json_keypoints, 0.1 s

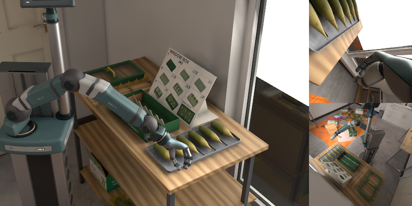R 228 731 977, 50 22 -84, -41 91 0, 12, tips 15 33 124, 23 61 125, 6 61 125. Base. Camera 1651 680 2199, -84 -4 -54, -4 100 0
{"arm": {"points": [168.2, 704.7, 1077.7, 234.5, 716.4, 977.0, 221.3, 745.9, 977.0], "thumb": [14.9, 33.3, 124.2], "index": [23.2, 60.5, 124.9], "middle": [6.1, 60.7, 125.2]}, "base": [0.0, 0.0, 0.000]}

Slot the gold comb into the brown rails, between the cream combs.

{"arm": {"points": [168.6, 704.7, 1077.6, 234.8, 716.6, 977.0, 221.7, 745.9, 977.0], "thumb": [15.0, 33.3, 124.3], "index": [23.2, 60.6, 124.9], "middle": [6.4, 60.2, 125.3]}, "base": [5.3, 0.1, 0.022]}
